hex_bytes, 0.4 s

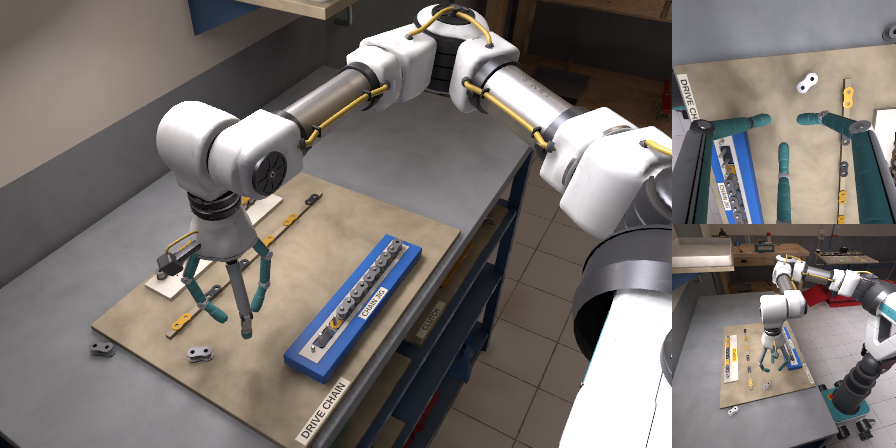R -152 623 527, 1 100 0, -38 0 93, 41, tips 0 -27 200, 23 13 199, -23 13 199. Base. Camera 694, -2 65 76, 100 3 0

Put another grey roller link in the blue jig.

A4780D92B7FC806A9FC44800800800800800800800800800800800800
